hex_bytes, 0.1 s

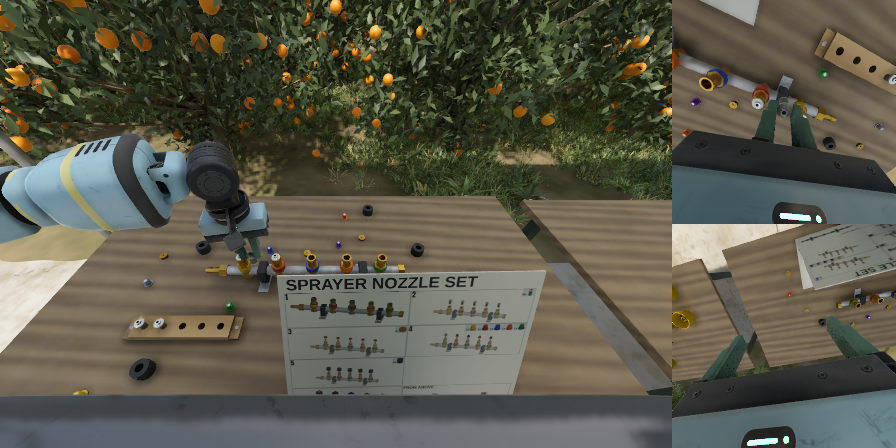R 414 100 195, 0 100 0, -100 0 0, 110. L -189 400 296, 0 100 0, -98 0 -18, 20. Base. Camera 569, 0 72 69, 100 0 0

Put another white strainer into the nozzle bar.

8008008008008008000007D46D57DC7ED7FE85AFFF800800800
